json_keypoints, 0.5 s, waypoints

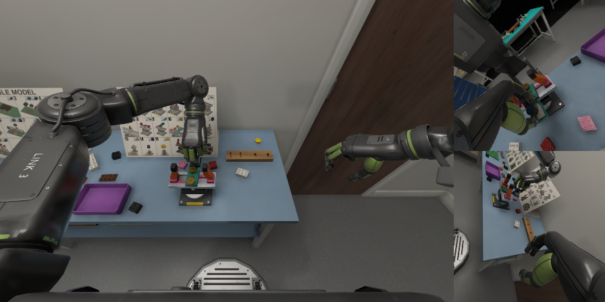R 343 -308 1042, 1 -1 -100, 64 77 1, 37, tips 15 21 124, 24 73 126, 6 73 125, -10 40 66, -21 39 60. L 463 114 966, -2 -1 -100, 100 -5 -2, 23, tips 15 -27 124, 24 -65 125, 6 -64 125, -10 -41 61, -22 -41 55. Base. Head 0 49. Camera 101 -2 1403, 66 0 -75, 0 -100 0
{"right": {"points": [341.7, -307.8, 1161.7, 325.1, -330.4, 1041.6, 361.9, -286.5, 1041.9], "thumb": [15.1, 20.9, 124.1], "index": [23.9, 73.0, 125.5], "middle": [6.2, 73.4, 124.8], "ring": [-9.8, 40.0, 65.9], "little": [-21.4, 38.6, 59.7]}, "left": {"points": [465.6, 115.0, 1085.8, 484.7, 113.1, 965.5, 442.0, 115.1, 966.3], "thumb": [14.7, -27.1, 124.0], "index": [23.6, -65.2, 125.1], "middle": [6.0, -64.3, 125.0], "ring": [-10.0, -41.5, 60.7], "little": [-22.0, -40.8, 54.8]}, "base": [0.0, 0.0, 0.000], "head": [0.000, 0.851]}

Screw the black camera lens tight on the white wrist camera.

{"right": {"points": [341.6, -307.7, 1161.8, 325.1, -330.4, 1041.7, 361.8, -286.5, 1041.9], "thumb": [15.3, 21.0, 124.1], "index": [23.9, 73.4, 125.5], "middle": [6.3, 73.6, 124.9], "ring": [-9.9, 39.9, 65.8], "little": [-21.0, 39.1, 59.4]}, "left": {"points": [464.5, 115.3, 1085.9, 488.3, 116.5, 965.6, 438.4, 112.2, 966.1], "thumb": [14.7, -24.7, 124.0], "index": [23.7, -68.7, 125.2], "middle": [6.0, -69.2, 125.0], "ring": [-9.9, -39.3, 63.4], "little": [-22.0, -40.8, 56.7]}, "base": [0.0, -0.1, 0.000], "head": [-0.002, 0.850]}
